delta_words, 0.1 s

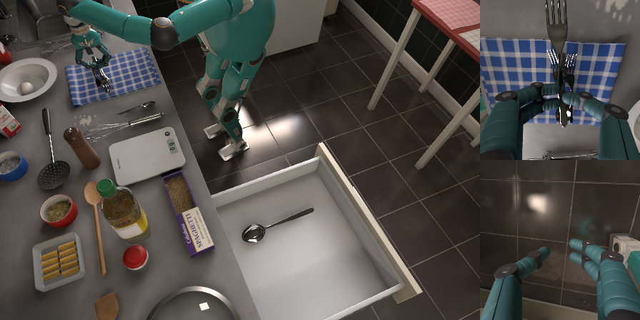R -177 1504 1681, 10 97 20, 51 13 -85, 30, tips 0 -24 146, 12 22 147, -12 22 147. L -512 838 937, 2 100 -4, -93 0 -37, 2, tips 0 12 130, 12 -8 131, -12 -6 131. Base. Camera 1832, 0 84 54, 100 0 0

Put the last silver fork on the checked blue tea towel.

R right 0 open 1t500500500i500500500m500500500 L left 2 down 1 away 4 tipaway 0 close 2t500497498i500502499m500503499 B500500500
